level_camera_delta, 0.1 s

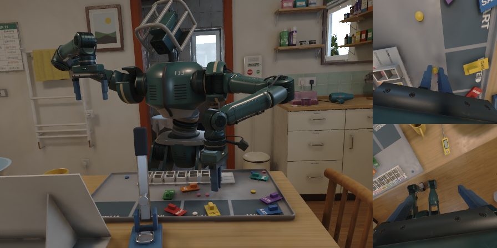R -370 79 1042, 0 100 0, -96 0 29, 110. L 75 354 785, 0 100 -1, -44 -1 -90, 15. Base. Camera 1191, -1 19 98, 100 5 0

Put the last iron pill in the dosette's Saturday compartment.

R500500500 L465478521500500500497 B500500500
